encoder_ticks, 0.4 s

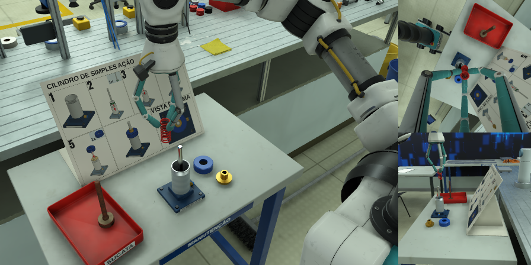R joints 120 20 -87 86 -69 103 -106, 488 28 261, 1 0 -100, 99 -10 1, 19, tips 0 -16 198, 14 8 199, -14 8 199. Torso joints 273. Camera -2 392 742, 55 -53 -64, -68 -74 2
3412,2277,1063,3024,1268,3215,847,19,0,-16,198,14,8,199,-14,8,199,273

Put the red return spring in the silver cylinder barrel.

3390,2337,1062,3094,1256,3209,854,4,0,-11,197,5,5,196,-6,3,196,273
